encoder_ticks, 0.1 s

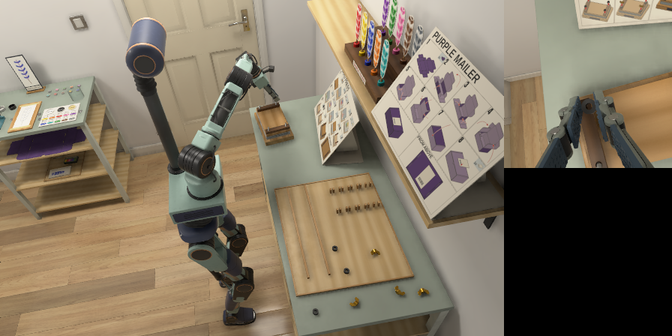R joints -47 62 38 64 -68 65 -86, 419 591 138, 46 3 -89, 7 -100 1, 20. Torso joints 426. Base. Camera 222 -1045 1399, 0 68 -73, 98 -14 -12
1513,2754,2486,2774,1279,2784,1066,20,426,0,0,2048

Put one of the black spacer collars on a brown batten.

1502,2769,2482,2754,1273,2776,1060,8,426,0,0,2048
